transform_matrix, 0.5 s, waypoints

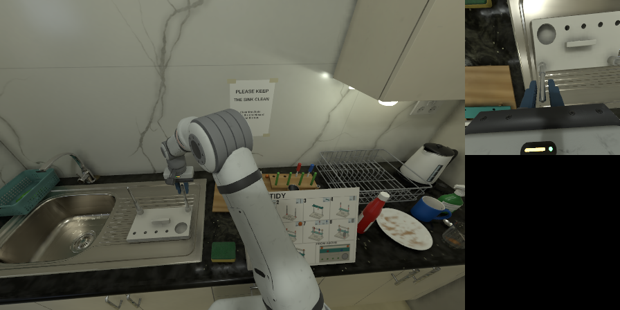R 550 316 1040, 0 0 -100, 1 100 0, 21. Base. Camera 10 143 1634, 79 -6 -61, -8 -100 0
matrix: -1.000 0.010 0.003 0.550 0.010 1.000 0.004 0.316 -0.003 0.004 -1.000 1.040; gripper: 0.021
base: 0.000 0.000 0.000

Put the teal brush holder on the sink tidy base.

matrix: -1.000 0.006 0.004 0.552 0.006 1.000 0.005 0.313 -0.003 0.005 -1.000 1.100
